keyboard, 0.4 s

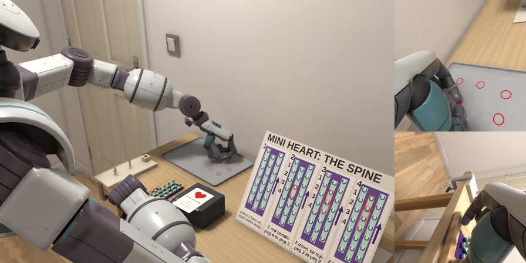R -219 800 1103, 42 75 52, -73 -6 68, 43, tips 13 16 151, 21 103 154, 9 54 93. L 56 813 1407, 0 99 -11, -100 1 4, 0, tips 24 -44 133, 27 -72 135, 9 -54 93. Camera 832, -2 44 90, 100 5 0

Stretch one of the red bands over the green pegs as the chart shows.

R> z7 thumb 1 1 0 index -1 1 0 L> a31 r1 s28
